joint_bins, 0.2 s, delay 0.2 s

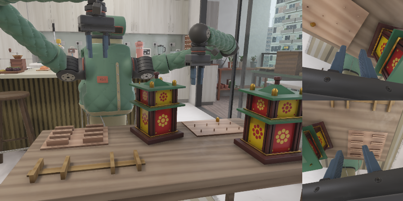R joints 133 32 -113 100 -55 87 46, 721 -82 1108, 0 0 -100, 24 -97 0, 40. L joints 125 66 -109 121 108 -94 -113, 620 348 986, 0 0 -100, 24 -97 0, 28. Torso joints 459. Camera 1490 -108 1115, -94 26 -22, 27 96 1

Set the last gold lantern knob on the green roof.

128 128 128 128 128 128 128 93 122 145 127 131 117 126 116 65 128
